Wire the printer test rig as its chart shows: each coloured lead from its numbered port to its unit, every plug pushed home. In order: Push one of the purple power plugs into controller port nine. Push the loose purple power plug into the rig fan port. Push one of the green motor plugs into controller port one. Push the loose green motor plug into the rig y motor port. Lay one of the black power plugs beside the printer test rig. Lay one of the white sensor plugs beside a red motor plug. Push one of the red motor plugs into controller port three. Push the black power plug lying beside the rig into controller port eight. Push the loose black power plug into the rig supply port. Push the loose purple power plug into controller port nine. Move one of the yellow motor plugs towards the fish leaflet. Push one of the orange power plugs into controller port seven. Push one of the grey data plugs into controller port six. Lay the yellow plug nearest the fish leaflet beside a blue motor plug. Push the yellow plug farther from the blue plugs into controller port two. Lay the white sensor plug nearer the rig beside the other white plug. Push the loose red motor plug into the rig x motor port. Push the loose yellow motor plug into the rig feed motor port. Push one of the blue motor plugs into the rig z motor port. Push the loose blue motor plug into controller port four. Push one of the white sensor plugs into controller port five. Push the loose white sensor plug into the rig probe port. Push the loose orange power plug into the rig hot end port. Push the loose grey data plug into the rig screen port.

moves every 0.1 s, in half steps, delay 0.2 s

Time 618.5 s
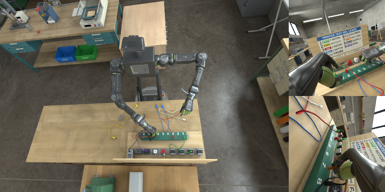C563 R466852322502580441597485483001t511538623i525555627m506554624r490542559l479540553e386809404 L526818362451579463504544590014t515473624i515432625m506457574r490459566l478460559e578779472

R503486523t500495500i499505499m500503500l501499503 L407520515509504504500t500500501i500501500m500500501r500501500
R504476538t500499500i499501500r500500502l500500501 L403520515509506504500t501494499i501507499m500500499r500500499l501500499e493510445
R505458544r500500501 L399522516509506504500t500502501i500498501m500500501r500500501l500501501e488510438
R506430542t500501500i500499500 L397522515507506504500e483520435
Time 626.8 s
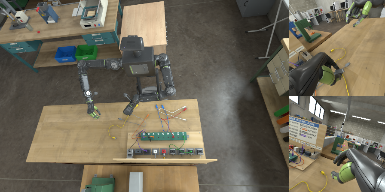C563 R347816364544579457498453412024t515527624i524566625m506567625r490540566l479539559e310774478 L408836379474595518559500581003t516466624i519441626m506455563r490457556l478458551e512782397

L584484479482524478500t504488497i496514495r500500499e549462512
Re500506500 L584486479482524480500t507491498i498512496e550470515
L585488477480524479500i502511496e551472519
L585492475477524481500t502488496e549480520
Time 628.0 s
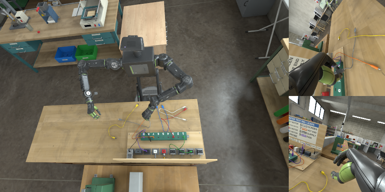C563 R347816364544579457498453412024t515527624i524566625m506567625r490540566l479539559e310775478 L459832357511596475591500541003t518466624i516440626m507455562r490457555l478458550e542770410

L551520433471524490500t500489497i502511497
L547520430471524492500t500487496i502514496
L545520430473524494500t501485495i503516494
L538522426471524494500t501483494i503518493
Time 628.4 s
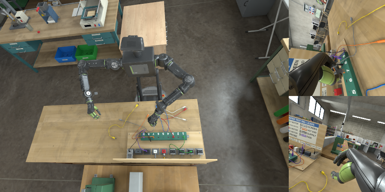C563 R347816364544579457498453412024t515527624i524566625m506567625r490540566l479539559e310775478 L471837340511587452597500522003t517466624i516440626m507455562r490457555l478458550e547774413

L528524426470524496500t501480493i503520492
L515538446470524498500t501482494i503518493
L508552471472522498500t502480493i504520492
L506548491482514498500t502478492i504522491
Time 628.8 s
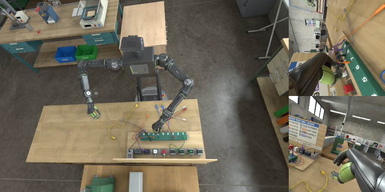C563 R347816364544579457498453412024t515527624i524566625m506567625r490540566l479539559e310775478 L477843324503575434600500505003t517466624i516441626m507455562r490457555l478458550e546784412

L504532499t502477491i503523490
L502514502496502499500t501484494i501517493
Lt501490497i500511496
hold
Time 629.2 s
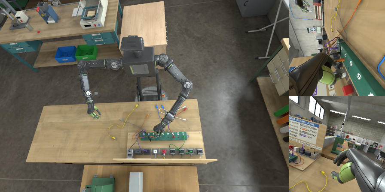C563 R347816364544579457498453412024t515527624i524566625m506567625r490540566l479539559e310774478 L477851322499569428600500499003t517466624i518441626m507455562r490457555l478458550e545793413

L502498502
L502500502t501487496i501513496
L499510504498504500500t502486495i502514495
L496520507496506499500
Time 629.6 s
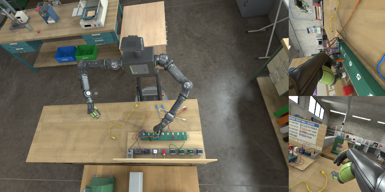C563 R347816364544579457498453412024t515527624i524566625m506567625r490540566l479539559e310775478 L477851322499569427600499498004t517467624i516441626m507455562r490457555l478458550e545793413

L498516508496504499500t501486496
hold
hold
L502500502498504498500
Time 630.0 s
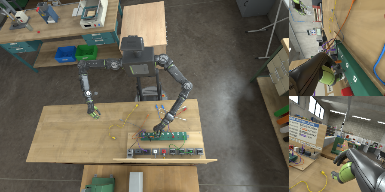C563 R347816364544579457498453412024t515527624i524566625m506567625r490540566l479539559e310775478 L476854323498567426600499496003t517466624i516441626m507455562r490457555l478458550e545796413

L502502502499508494500
L502506502499508496500
L502506500
L504510501500500500500
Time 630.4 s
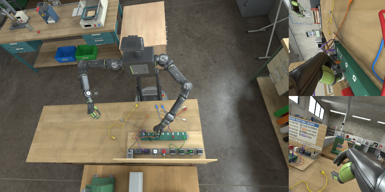C563 R347816364544579457498453412024t515527624i524566625m506567625r490540566l479539559e310775478 L476854323497567426600496492003t517466625i516441626m507455562r490457555l478458550e545797413

L506510501
L507510504t502483494i503517494
L505508503t502480493i503520492
Lt502477491i504523490
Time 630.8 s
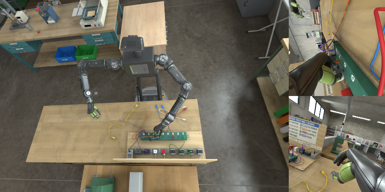C563 R347816364544578457498453412024t515527624i524566625m506567625r490540566l479539559e310775478 L477856323496566425600496491003t516466624i516441626m507455562r490457555l478458550e544799414

Lt503475490i505526489
Lt504469486i506532484
L508514502t504468485i504534482
L508520502t505467484e495504497
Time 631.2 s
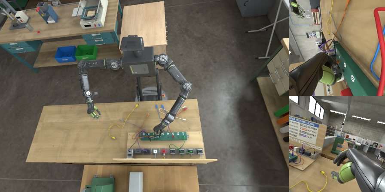C563 R346816364545578457498453412024t515527624i524566625m506567625r490540566l479539559e310775478 L476856323496566425600496491002t516465624i516441626m507455562r490457555l478458550e544799414

L508526502e494506499
R502498500 L510530502e494514501
L512536502
L512538500t506469485i507535481
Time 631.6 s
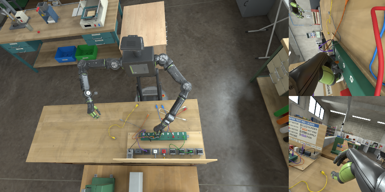C563 R346816365545578457498452412024t515527624i524566625m506567625r490540566l479539559e310775478 L476857323495566425600497491001t514464623i516440626m507455562r490457555l478458550e544799413

L512538500
L510532500
L508518500
L506504501
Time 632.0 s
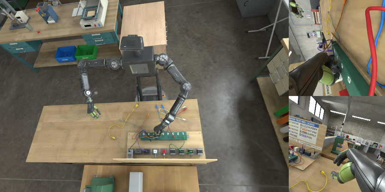C563 R346815365545578457498452412024t515527624i524566625m506567625r490540566l479539559e310775478 L477858323495565424600497492000t509461622i515438626m507455562r490457555l478458550e543801414

L504498501
L502494500
L502496502500500498500
L502496502
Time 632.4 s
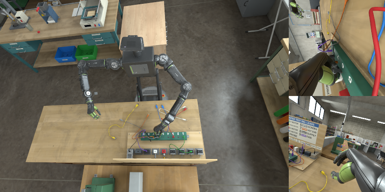C563 R347816364544579457498453412024t515527624i524566625m506567625r490540566l479539559e310775478 L476858323496567426600496491000t511462623i516438626m507455562r490457555l478458550e544799413

Lt507470486
hold
L504498501t505477490i505530486m500499499
L508506502t504481492i504526489
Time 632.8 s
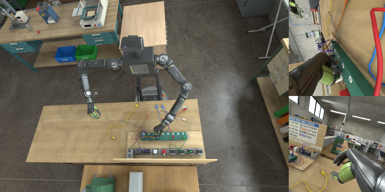C563 R347816364544579457498453412024t515527624i524566625m506567625r490540566l479539559e310774478 L476858323497567426600496491000t511462623i516439626m507455562r490457555l478458550e544799413

L514514503t505477491i505529487
L516524503t505475489i504532485m500500501
L516532503t506472487i505536482
L514536503t508472486i507538480
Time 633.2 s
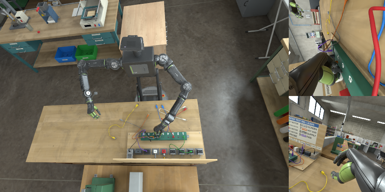C563 R346816364545578457498452412024t515527624i524566625m506567625r490540566l479539559e310774478 L477858323496566425600496491000t510461622i516438626m507454561r490457555l478458550e544800414

L514542501t510472487i508537481
L514540501
L514538501
L510524500
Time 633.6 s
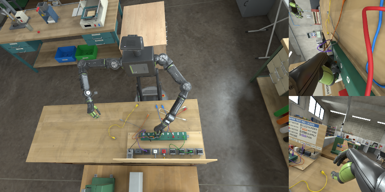C563 R346815365545578457498452412024t515527624i524566625m506567625r490540566l479539559e310775478 L477859323495564424600497491000t507460621i515437626m507455562r490457555l478458550e543803415

L508510502
L506502501
L506498501e500480492
L505500503e499486494
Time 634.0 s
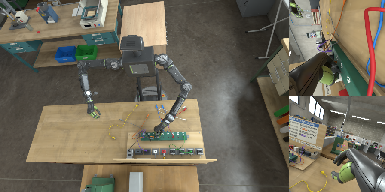C563 R346816364545579457498453412024t515527624i524566625m506567625r490540566l479539559e310775478 L477858323496566425600497491000t508461622i515438626m507455562r490457555l478458550e544801414

L505500503e498496498
hold
hold
L502502500t506478491i505529488
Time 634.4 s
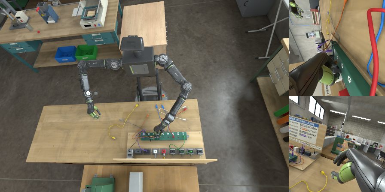C563 R346816364544579457498453412024t515527624i524566625m506567625r490540566l479539559e310775478 L477858323496566425600496491000t509461622i515438626m507455562r490457555l478458550e544799413

L498502500t502492497i502510497
L496502499t500501500i499499500
L494500499502500500500t500503500i498497500
L492494498508498500500t501505500i499495499
